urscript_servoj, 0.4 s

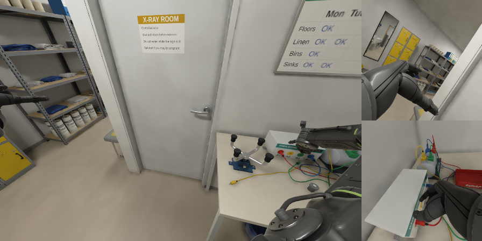R joints 16 110 -69 78 59 -28 169, 266 -821 137, 63 -35 -70, -66 -72 -24, 15, tips 12 20 105, 13 59 106, 6 37 63, -9 34 55, -18 34 49. L joints 121 55 -101 125 23 -75 161, 579 174 493, 86 -48 -18, -51 -83 -23, 81, tips 13 10 103, 18 -89 104, 3 -89 105, -11 -90 102, -24 -88 86. Torso joints 774. Base. Head -28 33. Camera 131 -43 605, 74 -39 -55, -47 -88 0
servoj([0.2838, 1.9203, -1.2085, 1.3571, 1.0285, -0.4912, 2.9423]) # right
rq_move(207) # right
set_thumb([0.012, 0.020, 0.105]) # right
set_index([0.013, 0.059, 0.106]) # right
set_middle([0.006, 0.037, 0.063]) # right
set_ring([-0.009, 0.034, 0.055]) # right
set_little([-0.018, 0.034, 0.049]) # right
servoj([2.1080, 0.9567, -1.7634, 2.1783, 0.4083, -1.3136, 2.8118]) # left
rq_move(0) # left
set_thumb([0.013, 0.010, 0.103]) # left
set_index([0.018, -0.089, 0.104]) # left
set_middle([0.003, -0.089, 0.105]) # left
set_ring([-0.011, -0.090, 0.102]) # left
set_little([-0.024, -0.088, 0.086]) # left
set_torso([0.774])
set_base([0.000, 0.000, 0.0000])
set_head([-0.4876, 0.5753])

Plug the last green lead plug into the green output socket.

servoj([0.9785, 1.8789, -1.6811, 1.3755, 0.8619, -0.7108, 3.0068]) # right
set_thumb([0.012, 0.020, 0.104]) # right
servoj([2.1080, 0.9554, -1.7637, 2.1764, 0.4089, -1.3132, 2.8116]) # left
set_base([0.000, 0.000, 0.0001])
set_head([-0.4854, 0.5776])
